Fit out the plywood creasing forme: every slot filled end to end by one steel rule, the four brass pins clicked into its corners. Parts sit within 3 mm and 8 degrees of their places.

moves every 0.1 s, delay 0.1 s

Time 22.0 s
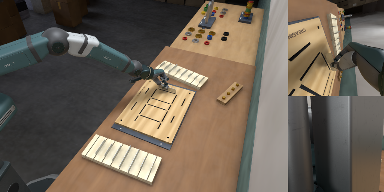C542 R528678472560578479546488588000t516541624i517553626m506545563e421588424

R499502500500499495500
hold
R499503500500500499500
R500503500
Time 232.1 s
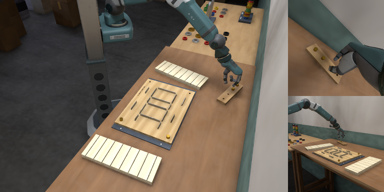C542 R613672472499600500584501445014t515527625i515567626m506544574e523575526

R512518505
R503514502
hold
hold
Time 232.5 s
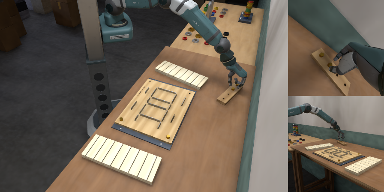C542 R620678475500600500586500448014t515527625i515567626m506544574e527584527

R500500500500500500500
hold
hold
R500504500
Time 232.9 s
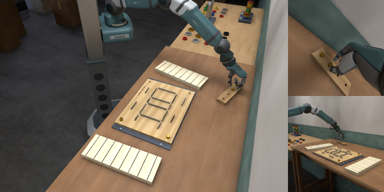C542 R620679475500600500585500448014t515527625i515567626m506544574e527584527

R500508500
R500510500
R500509500
hold
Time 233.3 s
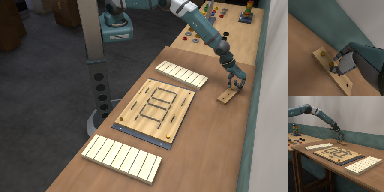C542 R620682475500600500585500448014t515527625i515567626m506544574e528586526

hold
Rt500506500i500494500
hold
Rt500506500i501494500
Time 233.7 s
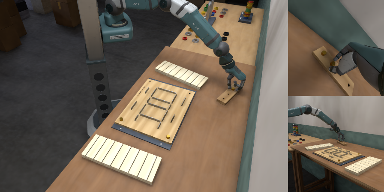C542 R620683475500600500585500448012t515527625i515566626m506544574e528587526

Rt500505500i501493500
Rt500500499i501494500
Rt500503499i500496499
Rt501511497i502490496m500500498
